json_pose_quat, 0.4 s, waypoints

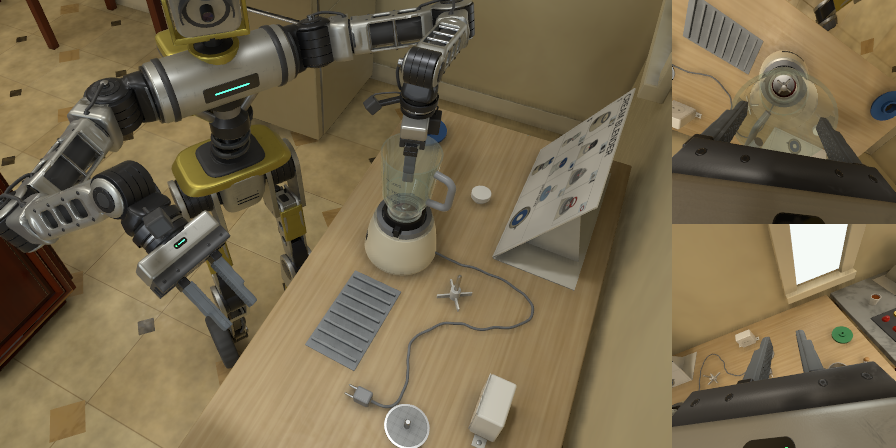R 626 -197 444, 80 32 -51, 36 -93 0, 34. L 386 257 299, 0 0 -100, -75 66 0, 96. Base. Camera 1006 -251 1047, -56 30 -77, 49 87 -1
{"right": {"position": [0.626, -0.197, 0.444], "rotation": [0.094, -0.853, -0.160, -0.488], "gripper": 0.034}, "left": {"position": [0.386, 0.257, 0.299], "rotation": [0.000, 0.414, -0.910, 0.000], "gripper": 0.096}, "base": [0.000, 0.000, 0.000]}

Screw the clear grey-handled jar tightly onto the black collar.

{"left": {"position": [0.386, 0.257, 0.295], "rotation": [0.000, -0.024, -1.000, 0.000], "gripper": 0.110}}
